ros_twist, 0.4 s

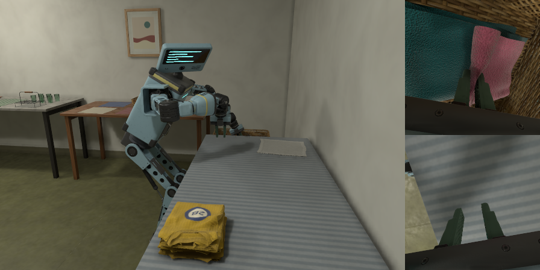R 446 -308 913, 0 17 -98, 100 1 0, 30. L 552 395 665, 48 0 -88, 88 0 48, 9. Base. Camera 603 -1878 1388, -16 94 -29, 99 16 -1

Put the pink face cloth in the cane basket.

right_twist: {linear: {x: 0.000, y: 0.000, z: 0.000}, angular: {x: 0.00, y: 0.00, z: 0.00}}
right_gripper: {position: 0.030}
left_twist: {linear: {x: -0.001, y: 0.003, z: -0.003}, angular: {x: 0.00, y: 0.00, z: 0.00}}
left_gripper: {position: 0.005}
cmd_vel: {linear: {x: 0.000, y: 0.000}, angular: {z: 0.000}}
